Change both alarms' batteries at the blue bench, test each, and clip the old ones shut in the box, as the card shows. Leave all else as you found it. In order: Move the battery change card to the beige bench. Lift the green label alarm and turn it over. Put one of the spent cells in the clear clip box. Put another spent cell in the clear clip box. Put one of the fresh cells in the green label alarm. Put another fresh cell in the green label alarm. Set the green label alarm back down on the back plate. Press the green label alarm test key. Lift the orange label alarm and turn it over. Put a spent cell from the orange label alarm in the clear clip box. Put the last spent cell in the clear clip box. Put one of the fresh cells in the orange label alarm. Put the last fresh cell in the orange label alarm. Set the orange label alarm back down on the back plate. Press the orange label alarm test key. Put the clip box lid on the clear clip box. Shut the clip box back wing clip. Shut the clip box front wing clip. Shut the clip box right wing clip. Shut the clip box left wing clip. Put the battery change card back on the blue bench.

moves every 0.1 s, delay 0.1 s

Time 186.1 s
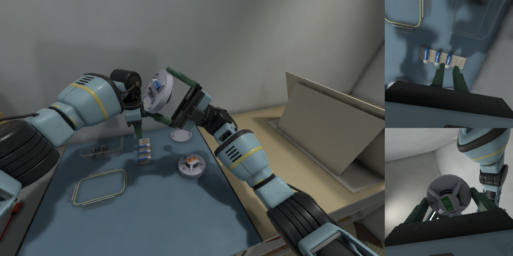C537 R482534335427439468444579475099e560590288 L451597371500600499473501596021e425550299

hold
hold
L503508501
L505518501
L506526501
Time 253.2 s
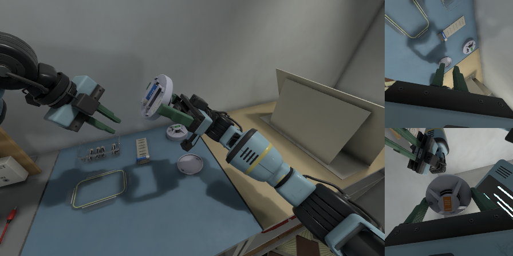C537 R483534327428439468534510406099e574586290 L451562336535586537530452583021e377548272

R500500500537531517500 L497525510490486505500
R500500500536532516500 L499525511491486505500
R500499500537532516500 L501524511491486504500
R500499500536530516500 L502524511491486504500
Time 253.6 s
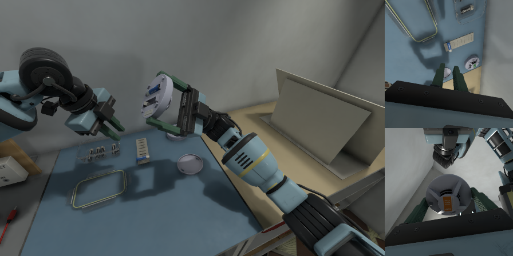C537 R483534327428439468481562424099e568591287 L450573341522593529514467593021e383550278

R500500500529524513500 L502524512490486504500
R499500500521518509500 L504524512490485505500
R500500500511510505500 L505523512491486505500
R500500499503503502500 L505523512491486504500
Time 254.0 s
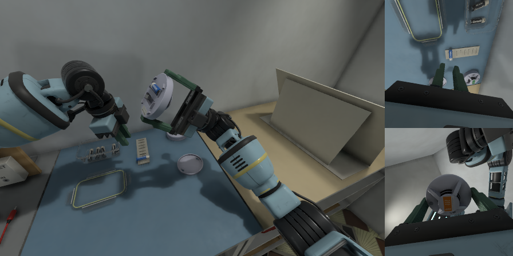C537 R483534327428439468446579471099e563594285 L451583346511598518494482598021e391552285

L504524512491486504500
L505523512491486504500
R500500501500500500500 L505518510492489504500
L504513507494492503500
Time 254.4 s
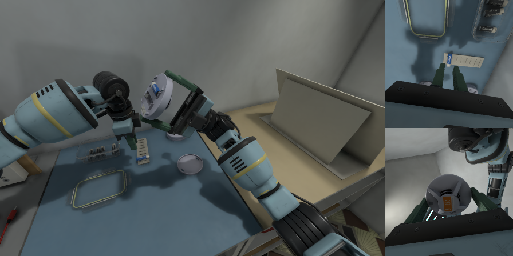C537 R483534327428438468444579475099e563595285 L453594352503600505474496596021e402554291

L501507504
R500499499 L500502501500498500500
hold
hold
